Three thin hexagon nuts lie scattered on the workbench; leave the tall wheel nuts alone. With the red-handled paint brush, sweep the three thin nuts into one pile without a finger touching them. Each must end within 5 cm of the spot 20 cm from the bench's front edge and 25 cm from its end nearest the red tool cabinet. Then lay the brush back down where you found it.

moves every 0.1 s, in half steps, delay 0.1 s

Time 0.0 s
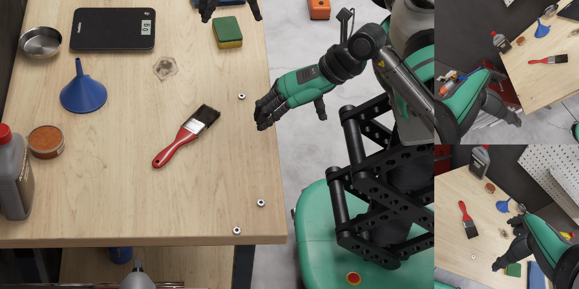C549 R512753562501600500400501495096t515488623i521606624m504606625r487607622l472604602e553728644 L540744481500600500600500504096t515512623i521394624m504394625r487393622l472396602e623739438

hold
R500502498500504500500t500506501i500494501m500494500r500494500l500496502
R497508494500510500500t500511501i500489501m500488500r500488500l500491504
R489526484500518500500t500511501i500488501m500488500r500488500
R480550469500528500500t500504500i500495500m500501500r500494500l500496502
R471572457500534500500t500513501i500494501m500498500r500495500l501496502
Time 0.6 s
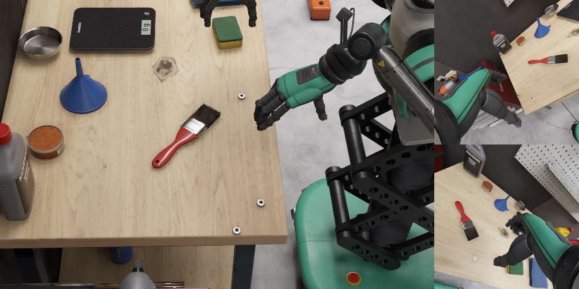C549 R511757560501600500400501504081t515499624i521594626m504595625r488595622l472596606e552728642 L540744481500600500600500504096t515512623i521394624m504394625r487393622l472396602e623739438

R466582450500534502500t500503500i500498500m500497500r500498500
R463586446500534502500t500503500i500497500m500495500r500497500
R463588446500532502500m500495500
R463586446500530502500t500511500i500496500
R463584444500528502500t501525498i500489500m500494499r500499500
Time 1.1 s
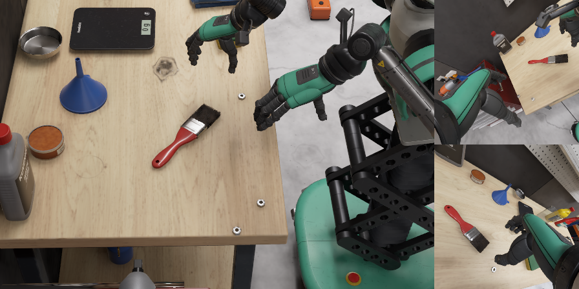C549 R502778546501600500406501534073t515503625i521590626m504592625r488592622l473593608e546733624 L539744480500600500600500504096t515512623i521394624m504394625r487393622l472396602e623739438

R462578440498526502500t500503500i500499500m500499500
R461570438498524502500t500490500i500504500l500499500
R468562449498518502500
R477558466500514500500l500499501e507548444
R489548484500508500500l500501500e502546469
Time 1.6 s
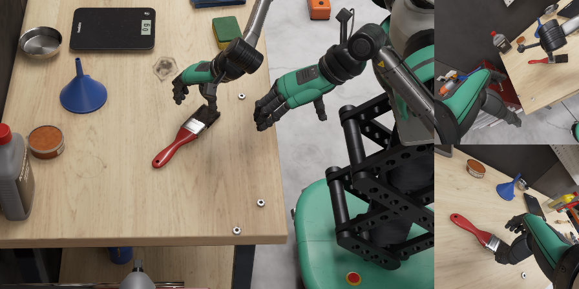C549 R493797532500600500415500552070t515505625i521590626m504590625r488591622l473592608e546743601 L539744480500600500600500504096t515512623i521394624m504394625r487393622l472396602e623739438

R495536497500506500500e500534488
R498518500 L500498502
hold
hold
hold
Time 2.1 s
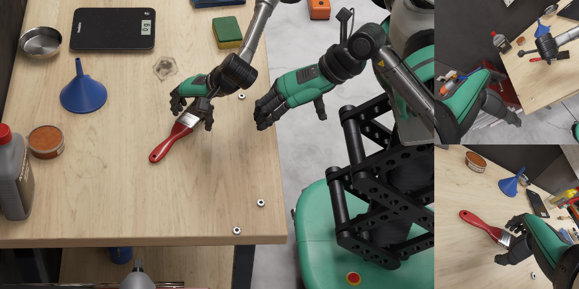C549 R492803531500600500417500555072t515503625i521590626m504590625r488591622l473593608e546751596 L539744481500600500600500504096t515512623i521394624m504394625r487393622l472396602e623739438

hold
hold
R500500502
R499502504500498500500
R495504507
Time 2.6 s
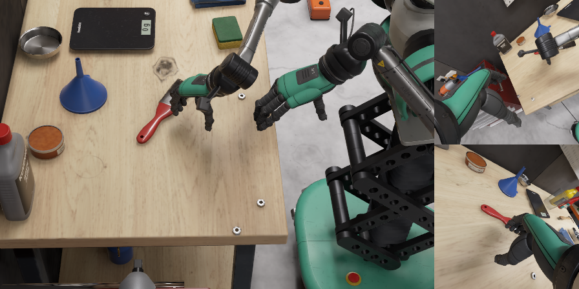C549 R492803531500600500417500555072t515503625i521590626m504590625r488591622l473593608e546750596 L539744481500600500600500504096t515512623i521394624m504394625r487393622l472396602e623739438

R494504509500496500500
R494504509500496500500
R495504507500496500500
R495506505500496500500e498512509
R496510503e497518507
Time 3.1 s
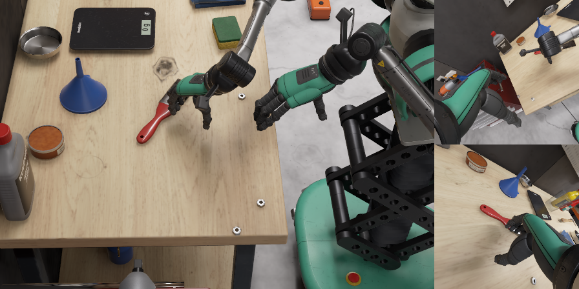C549 R490805533500600500415500552072t515503625i521590626m504590625r488591622l473593608e546751599 L539744481500600500600500504096t515512623i521394624m504394625r487393622l472396602e623739438

R500512502e499518504
R502512500e500514502
R500510500
R500512500
R500512500
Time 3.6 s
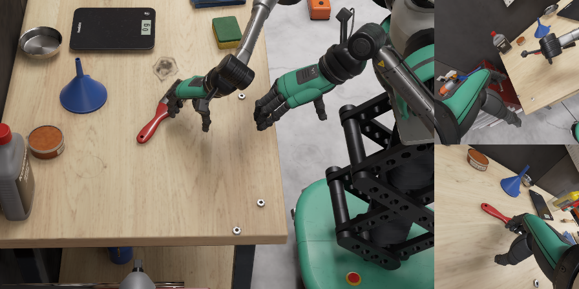C549 R490808534500600500414500552072t515503625i521590626m504590625r488591622l473593608e545754600 L540744481500600500600500504096t515512623i521394624m504394625r487393622l472396602e623739438

R500512500
R500512500
R502510500
R502510500
R500512500
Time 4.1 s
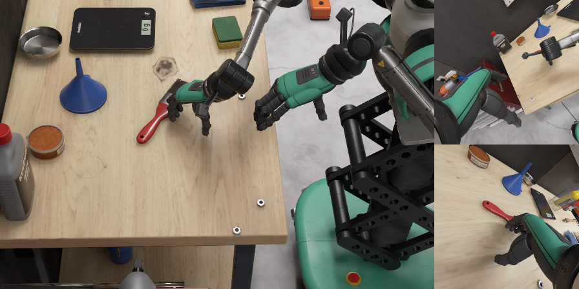C549 R490811533500600500414500552072t515503625i521590626m504590625r488591622l473593608e545756599 L539744481500600500600500504096t515512623i521394624m504394625r487393622l472396602e623739438

R500512500
R500512500
R500512502
R500500500t500504500i500499500m500499500
Rt500511500i500496500m500497500
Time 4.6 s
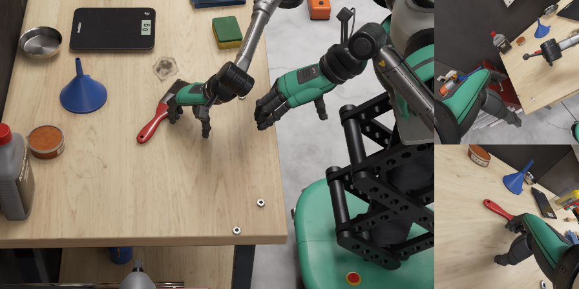C549 R490813533500600500415500552072t515503625i521590626m504590625r488591622l473593608e545757599 L540744481500600500600500504096t515512623i521394624m504394625r487393622l472396602e623739438

Rt500518500i500492500m500495500
R500500502t501517499i500491500
hold
hold
Rt499483500i500507500m500503500r500498500l500498501
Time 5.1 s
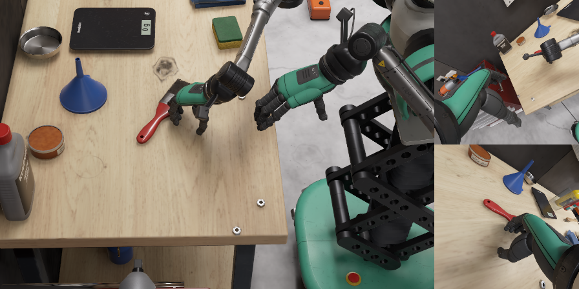C549 R490812533500600500414500552047t516521624i521581626m504585625r488591622l473593608e545757599 L540744481500600500600500504096t515512623i521394624m504394625r487393622l472396602e623739438

R500500500t499476500i500511499m500505500r499500500l499500500
Rt499477499i500513499r500501500
Rt499484498i500505499r500501500l500501500
R500494500t500499500i500500501
R500484500t500504501i500498500
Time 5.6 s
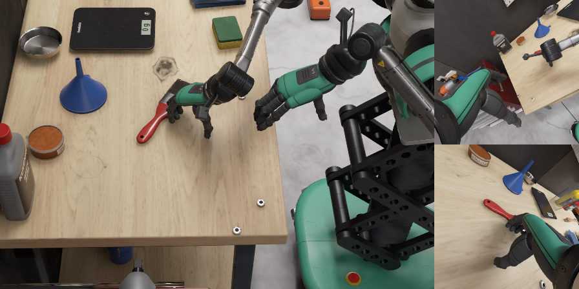C549 R490812533500600500414500552079t515497623i521592625m504590625r487591622l472591608e545757599 L540744480500600500600500504096t515512623i521394624m504394625r487393622l472396602e623739438

R497472505t500507501
R491462514500498500500i500499500
R481460530500496500500
R469470549500492500500
R459486563500490500500
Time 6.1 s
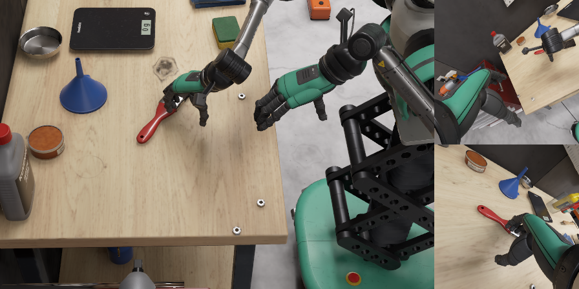C549 R487805537500600500413500550072t515503624i521590626m504590625r487591622l472593608e545753602 L540744480500600500600500504096t515512623i521394624m504394625r487393622l472396602e623739438

R456504566500490500500
R464512556500492500500
R473512540500494500500
R486508523
R494504509
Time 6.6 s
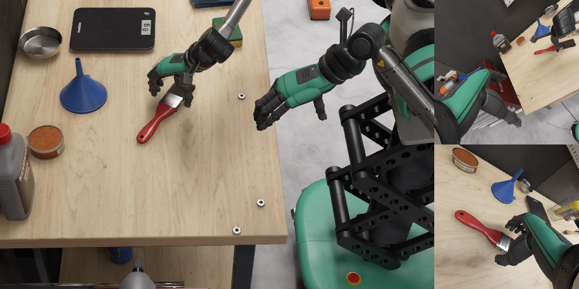C549 R478806551500600500410500544072t515504624i521590626m504590625r487591622l472593608e543753615 L539744481500600500600500504096t515512623i521394624m504394625r487393622l472396602e623739438

R498500502
hold
hold
R500508500
R500516500
R502524502500498500500
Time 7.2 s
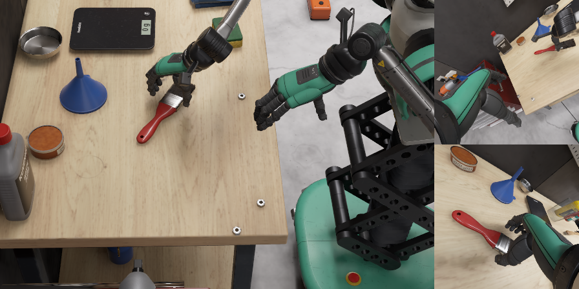C549 R478807551500600500410500544072t515504624i521590626m504590625r487591622l472593608e543753615 L540744481500600500600500504096t515512623i521394624m504394625r487393622l472396602e623739438

R500526502
R500522502
R500512500
hold
R500500500
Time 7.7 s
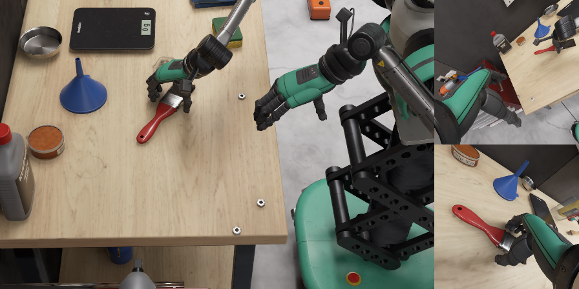C549 R478812552500600500410500543072t515504624i521590626m504590625r487591622l472593608e543755616 L539744481500600500600500504096t515512623i521394624m504394625r487393622l472396602e623739438

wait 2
Rt500506500i500495500m500494500r500495500l500492501
Rt500512500i500490500m500489500r500489500l500486501
Rt500513500i500489500m500488500r500488500l500486501
Rt500512500i500489500m500488500r500488500l500488500
Rt500510500i500488500m500488500r500488500l500495500
Rt500502500i500498500m500499500r500495500l500499500
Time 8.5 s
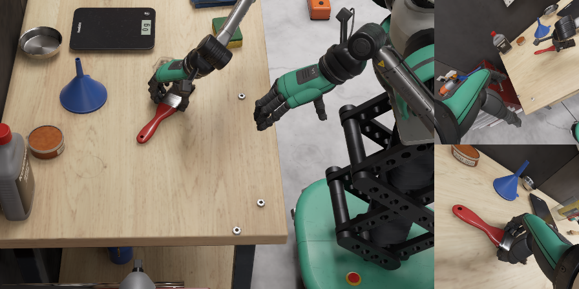C549 R478812552500600500410500543049t515515624i521579626m504578625r487579622l472577609e543756616 L540744481500600500600500504096t515512623i521394624m504394625r487393622l472396602e623739438

Rt501516498i500494499m500499499
Rt502530493i500490497m500497498
Rt502533491i500486497m500494498r500496499
Rt501533491i499482497m500489498l500499500
R504494499496498501500t501531491i499480496l500497500
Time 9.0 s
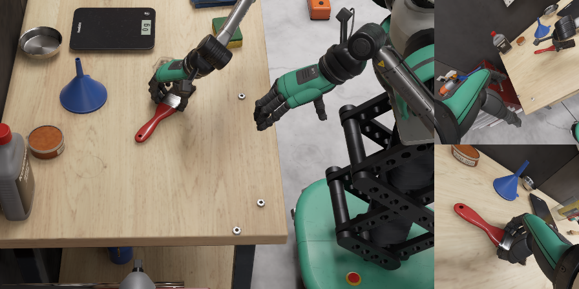C549 R478812552500600500410500543045t516518624i521578625m504578625r487576622l472576609e543756616 L539744480500600500600500504096t515512623i521394624m504394625r487393622l472396602e623739438

R507482495492494500500r501495499
R517470480485488499500t500531491
R531466459479480496500
R547468438475476495500
R556474424473474495500
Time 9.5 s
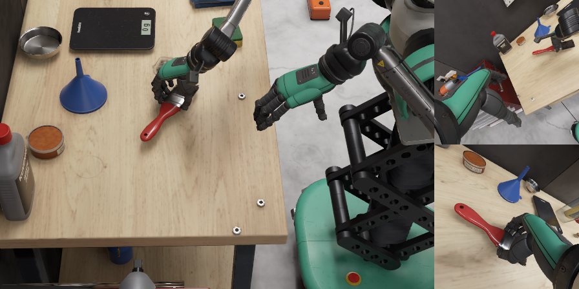C549 R481808547501600491406505535045t516517624i520578625m504577626r487576622l472573609e543754620 L539744481500600500600500504096t515512623i521394624m504394625r487393622l472396602e623739438

R561478417471474497500
R561482415471474497500
R559482417471474496500
R558482420471472496500
R558484421471472496500e501528494
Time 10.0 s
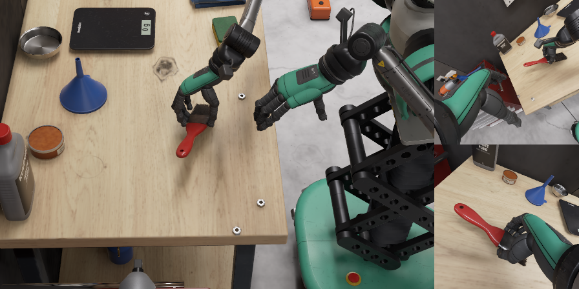C549 R496802526509594468401513511045t516517624i520578625m504577626r487576622l472573609e542756621 L539744480500600500600500504096t515512623i521394624m504394625r487393622l472396602e623739438

R558484421471474496500
R558484423471474496500t499531491
R557484426471474496500
R555484426471474496500
R555488428471474497500
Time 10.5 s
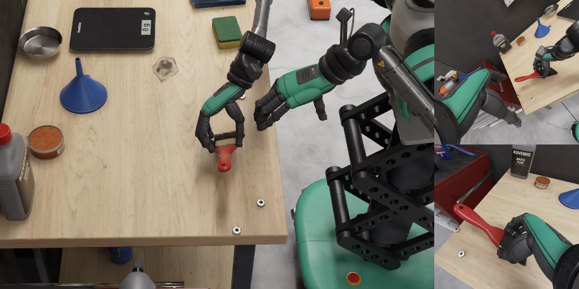C549 R512797505523583449403516484045t515517624i520577625m504577626r487576622l472573609e543762618 L540744480500600500600500504096t515512623i521394624m504394625r487393622l472396602e623739438

R554488430471474497500
R554488430471474496500
R552488431471474496500
R552488431471474496500
R550490433471474497500t500532491i500482497
